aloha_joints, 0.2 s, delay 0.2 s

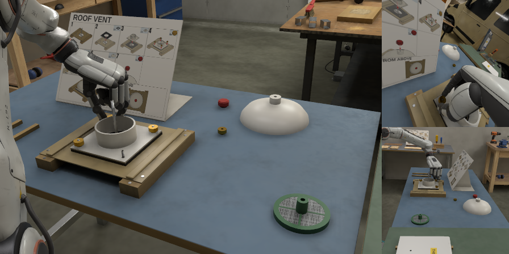R joints -39 34 79 -65 90 83, 638 289 71, 1 0 -100, 52 -86 0, 11, tips 21 43 177, 23 87 179, 9 63 98, -14 59 88, -31 58 80. Torso joints 416. Base. Camera -95 -347 526, 78 42 -47, 46 -89 -4
[-0.673, 0.596, 1.375, -1.129, 1.576, 1.457, 0.08, 0.021, 0.043, 0.177, 0.023, 0.087, 0.179, 0.009, 0.063, 0.098, -0.014, 0.059, 0.088, -0.031, 0.058, 0.080, 0.416, 0.000, 0.000, 0.000]

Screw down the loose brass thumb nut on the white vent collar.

[-0.673, 0.596, 1.373, -1.128, 1.576, 1.456, 0.05, 0.005, 0.047, 0.177, 0.038, 0.082, 0.179, 0.009, 0.063, 0.098, -0.014, 0.059, 0.087, -0.031, 0.058, 0.079, 0.416, 0.000, 0.000, 0.000]
